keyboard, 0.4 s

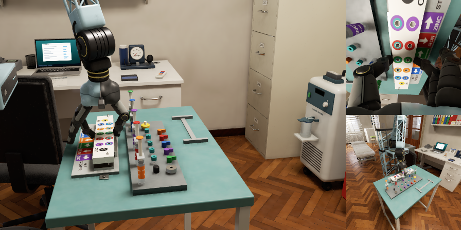R -218 412 1004, -2 99 15, -99 0 -17, 50, tips 0 -38 176, 30 99 175, 0 36 178, -30 99 175. Camera 466, 0 34 94, 100 1 0

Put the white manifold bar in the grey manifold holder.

> f4 x15
